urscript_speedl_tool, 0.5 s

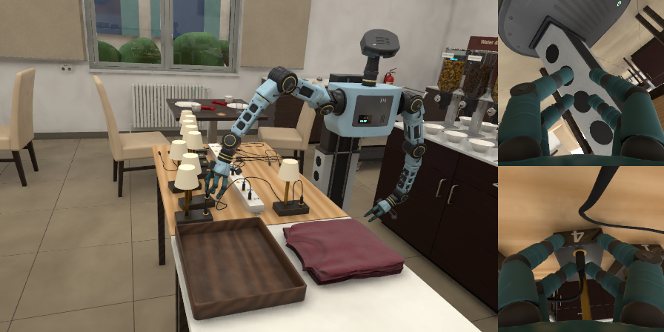R -106 615 1292, -30 92 -24, 43 -10 -90, 37, tips 19 -27 131, 19 27 131, -19 12 126, -19 -12 127. L 753 957 1803, -76 64 -15, -29 -53 -80, 17, tips 19 17 131, 19 -17 131, -19 -16 131, -19 17 131. Base. Camera 1465, 2 36 93, 100 -7 0

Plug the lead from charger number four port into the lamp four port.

speedl(in_tool([-0.001, 0.000, -0.006, 0.00, 0.00, 0.00]), a=5) # right
rq_move(168) # right
set_thumb([0.000, 0.000, 0.000]) # right
set_index([0.000, 0.000, 0.000]) # right
set_middle([0.000, 0.026, 0.016]) # right
set_ring([0.000, -0.026, 0.015]) # right
speedl(in_tool([0.000, 0.000, 0.000, 0.00, 0.00, 0.00]), a=5) # left
rq_move(215) # left
set_thumb([0.000, 0.000, 0.000]) # left
set_index([0.000, 0.000, 0.000]) # left
set_middle([0.000, 0.000, 0.000]) # left
set_ring([0.000, 0.000, 0.000]) # left
set_base([0.000, 0.000, 0.000])
